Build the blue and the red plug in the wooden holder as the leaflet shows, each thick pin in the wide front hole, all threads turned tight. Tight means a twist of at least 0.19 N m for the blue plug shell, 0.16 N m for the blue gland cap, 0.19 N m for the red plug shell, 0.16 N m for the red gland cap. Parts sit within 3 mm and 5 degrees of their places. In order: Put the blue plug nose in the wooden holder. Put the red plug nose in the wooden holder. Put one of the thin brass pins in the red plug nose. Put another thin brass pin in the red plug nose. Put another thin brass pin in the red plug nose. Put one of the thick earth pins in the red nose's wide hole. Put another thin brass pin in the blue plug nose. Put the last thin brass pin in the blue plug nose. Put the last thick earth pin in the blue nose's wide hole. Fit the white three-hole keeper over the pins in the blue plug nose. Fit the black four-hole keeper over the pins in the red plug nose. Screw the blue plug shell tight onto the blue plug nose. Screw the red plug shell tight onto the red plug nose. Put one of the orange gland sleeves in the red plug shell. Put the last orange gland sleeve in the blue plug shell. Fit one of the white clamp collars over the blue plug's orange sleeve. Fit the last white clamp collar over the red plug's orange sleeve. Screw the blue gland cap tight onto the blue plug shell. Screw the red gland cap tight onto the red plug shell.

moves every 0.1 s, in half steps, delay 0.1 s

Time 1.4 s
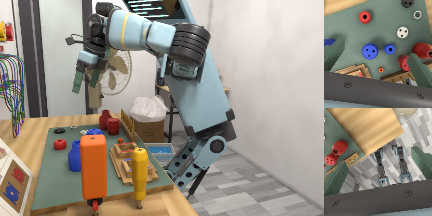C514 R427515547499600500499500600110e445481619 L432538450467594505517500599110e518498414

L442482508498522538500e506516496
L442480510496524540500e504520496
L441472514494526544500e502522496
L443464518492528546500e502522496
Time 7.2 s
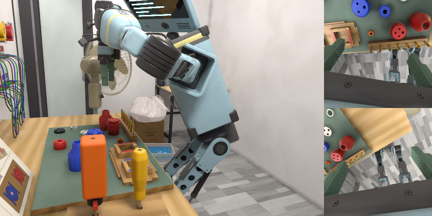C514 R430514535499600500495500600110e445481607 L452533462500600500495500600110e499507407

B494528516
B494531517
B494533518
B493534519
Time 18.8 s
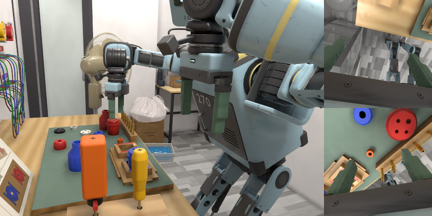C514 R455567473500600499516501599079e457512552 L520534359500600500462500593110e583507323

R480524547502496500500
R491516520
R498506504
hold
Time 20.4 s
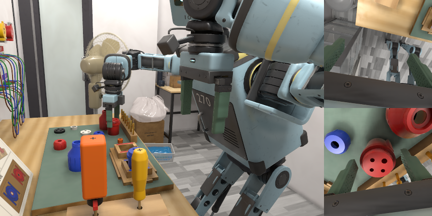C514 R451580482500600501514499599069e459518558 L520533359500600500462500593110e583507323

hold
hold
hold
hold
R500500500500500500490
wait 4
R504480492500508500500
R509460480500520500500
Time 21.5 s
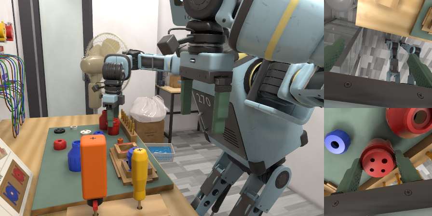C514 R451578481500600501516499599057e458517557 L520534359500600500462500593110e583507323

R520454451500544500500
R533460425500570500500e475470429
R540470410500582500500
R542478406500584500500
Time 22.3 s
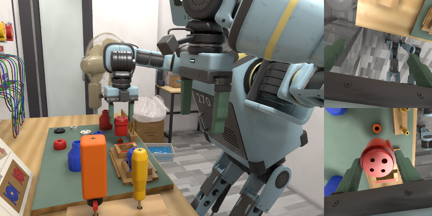C514 R467568445500600501596500527057e451509519 L520534359500600500462500593110e583507323

R533510423498566500500
R524518449498542500500
R511514476498520500500
R504506494500506500500
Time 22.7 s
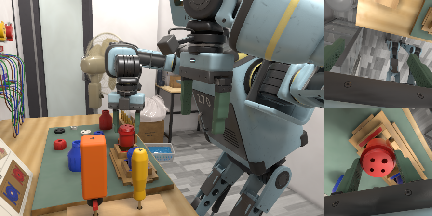C514 R473570433500600500600500493057e453509507 L520534359500600500462500593110e583507323

hold
hold
R500506500
R500512500
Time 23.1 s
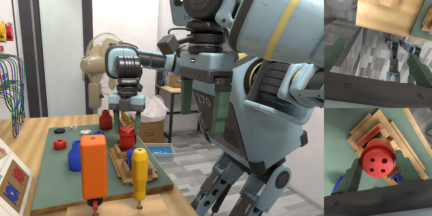C514 R473571433500600500600500491057e453510506 L520533359500600500462500593110e583507323

R500518500
R500522500
R500524500
R500522500
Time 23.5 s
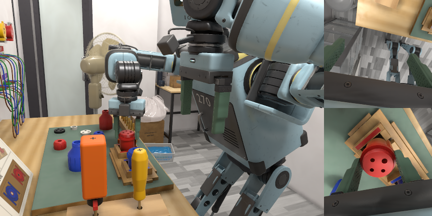C514 R473576433500600500600500492057e452513506 L520534359500600500462500593110e583507323

R500514500
hold
hold
R500502500500500500512
hold
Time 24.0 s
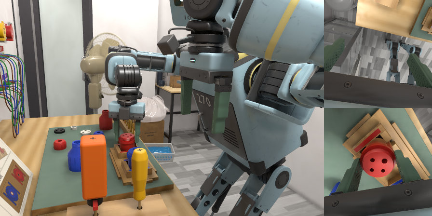C514 R473577433500600500600500492057e452514506 L520533359500600500462500593110e583507323

hold
hold
hold
hold
R500480502500494502500
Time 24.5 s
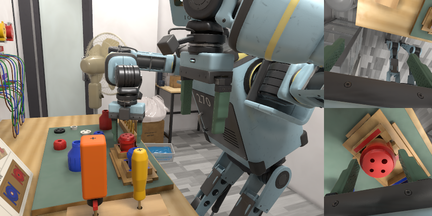C514 R473577433500600500600500492069e452514506 L520534359500600500462500593110e583507323

R500462504500482502500
R500458512500458500500
R501462522500434498460
R501470532500422500460e497486530
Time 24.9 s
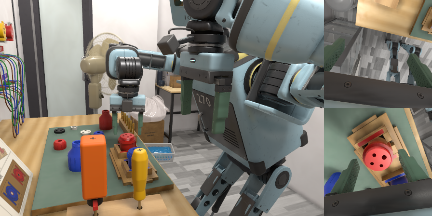C514 R473570435499600500599501515068e452511507 L520534359500600500462500593110e583507323

R502478540500418500462e497486536
R502484544500418500500
R504490546500418500500
R504496546500418500500
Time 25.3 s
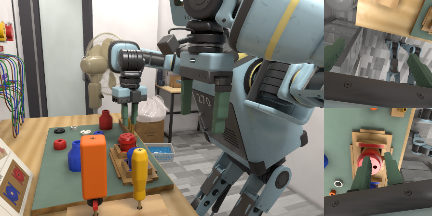C514 R473565443499600500572501570024e452508516 L520534359500600500462500593110e583507323

R502498546502418500500
R502500548502418500500
R504504546500418498500e502506546
R504506544500420500500e504502542
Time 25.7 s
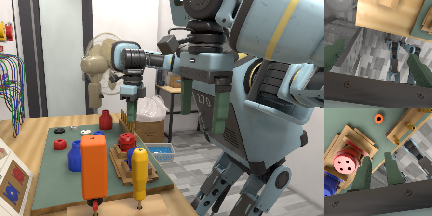C514 R474565454499600500517500599024e451510526 L520534359500600500462500593110e583507323

R504508542500426500500
R501512536502440500500
R501514526502460500500
R503508514500480500500
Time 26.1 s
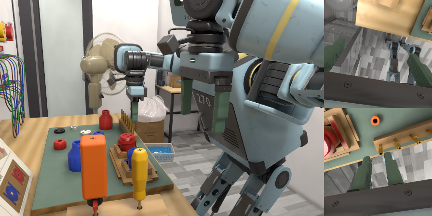C514 R475567462499600500467500595024e452512535 L520534359500600500462500593110e583507323

R500502504
hold
hold
R500518500
R502534500
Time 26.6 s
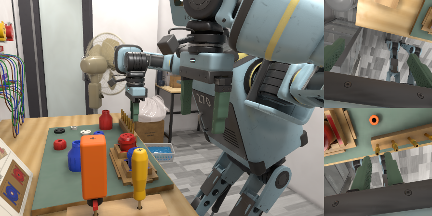C514 R475568463499600500463500593024e452513537 L520534359500600500462500593110e583507323

R502536500
R500530500
R500516500
R500506500
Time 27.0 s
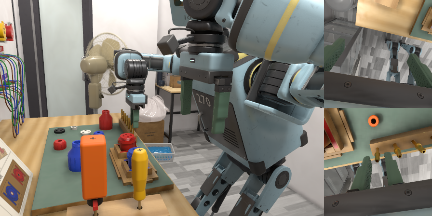C514 R475575463499600500463500593024e452517536 L520534359500600500462500593110e583507323

hold
R500500500500500500476
hold
hold
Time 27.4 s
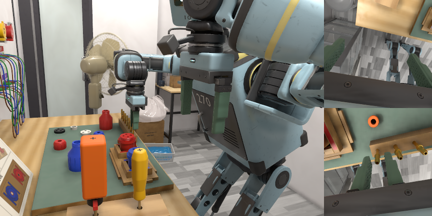C514 R475576463499600500463500593023e452518536 L520534359500600500462500593110e583507323

hold
hold
hold
R500476500
R500450500
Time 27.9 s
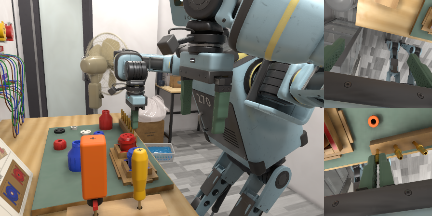C514 R475575463499600500463500593006e452517536 L520534359500600500462500593110e583507323

R500426498e502456502
R498416488e504446488
R492426448
R486446402
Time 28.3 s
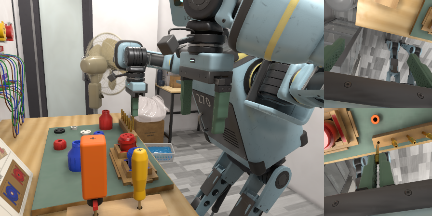C514 R475559461499600500463500593006e452507532 L520533359500600500462500593110e583507323

R485470381
R485490383500500500500
R488508414
R492520446
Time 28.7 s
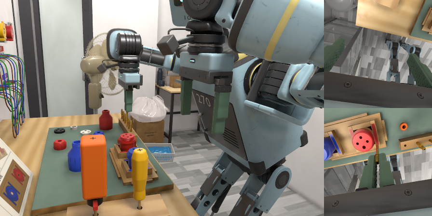C514 R472553436500600501462499593006e453505509 L520534358500600500462500593110e583507323

R495516476
hold
hold
hold
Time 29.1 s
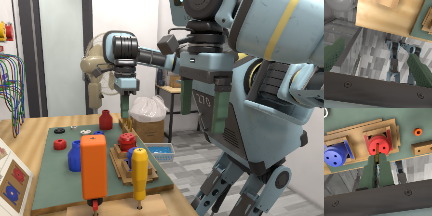C514 R471556432500600500463500593006e453506506 L520533359500600500462500593110e583507323

R500506502
R500516502e500498502
R500524500e500504498
R500532500
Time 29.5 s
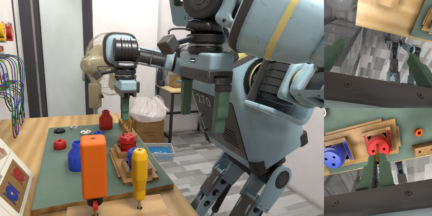C514 R471559432499600500463500593006e453507506 L520533359500600500462500593110e583507323

R502546500
R500552500
R500548502
R500534500
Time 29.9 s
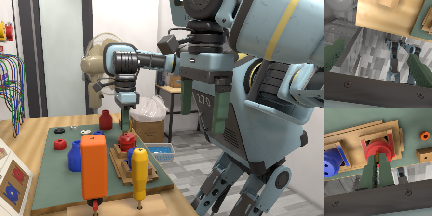C514 R471568432500600500463500593006e453511506 L520534359500600500462500593110e583507323

R500518500
hold
hold
R500502500500500500510
R500502500500500500507
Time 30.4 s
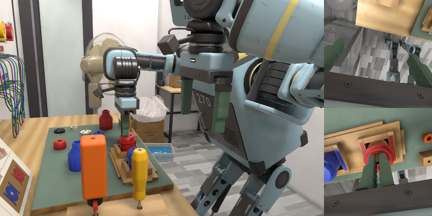C514 R471571432499600500463500593006e452514506 L520534359500600500462500593110e583507323

hold
hold
hold
hold
R500478500500500500511
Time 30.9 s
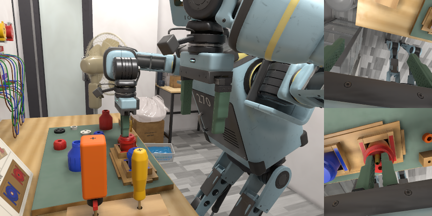C514 R471571432499600500463500593013e452514506 L520534359500600500462500593110e583507323

R500456502
R499444514
R499446534
R495472572
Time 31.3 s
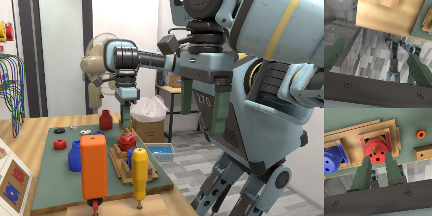C514 R471561436499600500463500593024e452509510 L520534359500600500462500593110e583507323

R492502606e494498602
R493518622
R493520624
R495522618
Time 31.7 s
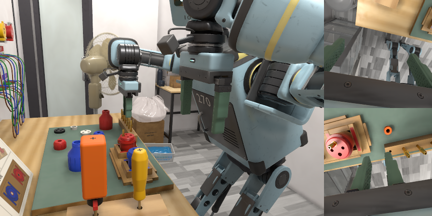C514 R470562457499600500463500593024e452509528 L520533359500600500462500593110e583507323

R496524606
R497524580e526514585
R496520550e520504551
R499512522e509506524
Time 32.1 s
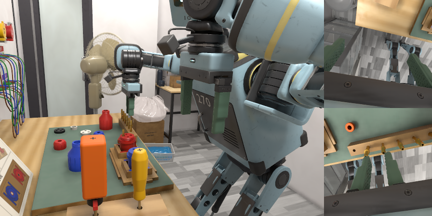C514 R469567478499600500463500593024e457513552 L520534359500600500462500593110e583507323

Re502502504
R500502500
hold
hold
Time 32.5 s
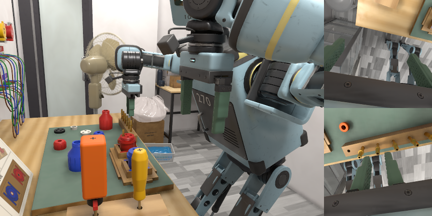C514 R469568479499600500463500593024e458514555 L520534359500600500462500593110e583506323

hold
R498516500
R498532500
R500538502
R500532500
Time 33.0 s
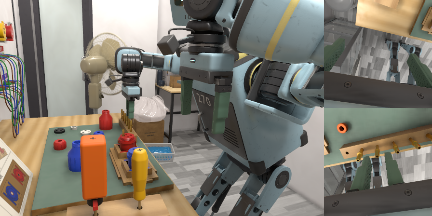C514 R468572480499600500463500593024e458516555 L520534359500600500462500593110e583507323

R500518500
hold
hold
R500498500500500500476
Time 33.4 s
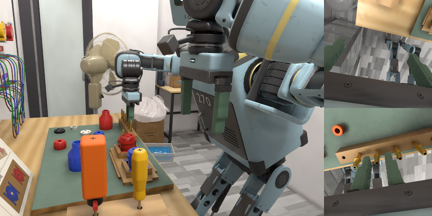C514 R468576480499600500463500593024e458518555 L520534359500600500462500593110e583507323

hold
hold
hold
hold
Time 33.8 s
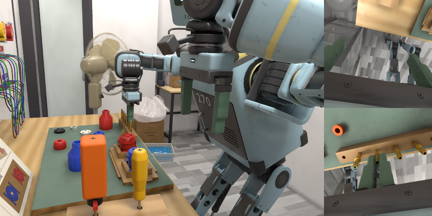C514 R469576480499600500463500593007e458518555 L520534359500600500462500593110e583507323

hold
R498482500
R498460500
R500438500
R500422496e500460496
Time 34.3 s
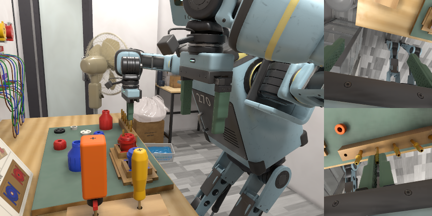C514 R468572480500600500462500593006e458516556 L520534359500600500462500593110e583507323

R503412474e493448470
R508410450e486446443
R509420424e481448417
R512438405e482458401
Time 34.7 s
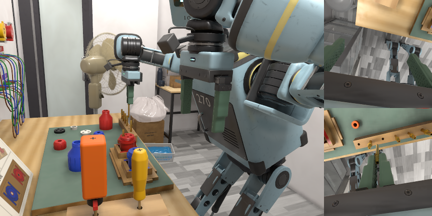C514 R469553474499600500463500593006e457505549 L520533359500600500462500593110e583507323

R514450393e487462386
R515468389e493474386
R515490389e501482388
R515512389
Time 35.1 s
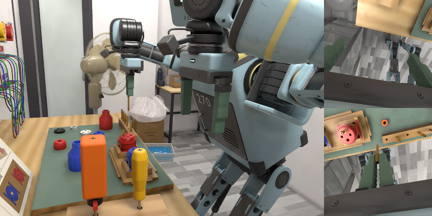C514 R472542452500600501463499593006e454498525 L520534359500600500462500593110e583507323

R512544411
R507566436
R503562466
R502548488
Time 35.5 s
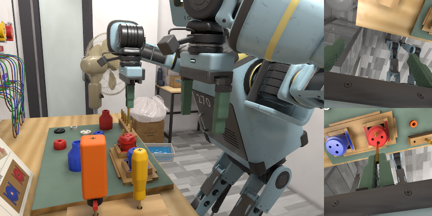C514 R475549432500600501463499593006e455500505 L520534359500600500462500593110e583507323

R500526498
hold
hold
R500506500
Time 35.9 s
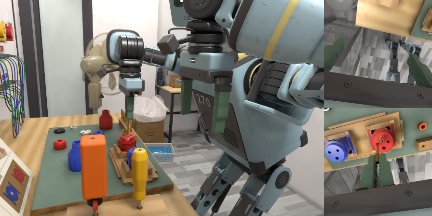C514 R475556430499600500463500593006e454504504 L520533359500600500462500593110e583507323

R500516502
R500524502
R500532500
R500544500
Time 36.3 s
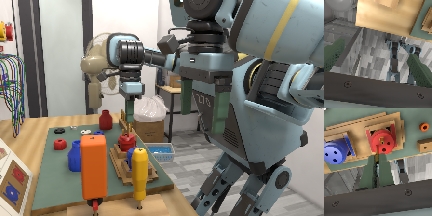C514 R475561430499600500463500593006e454506504 L520534359500600500462500593110e583507323

R502554500
R502546500
R500534500e500508498
R500516500
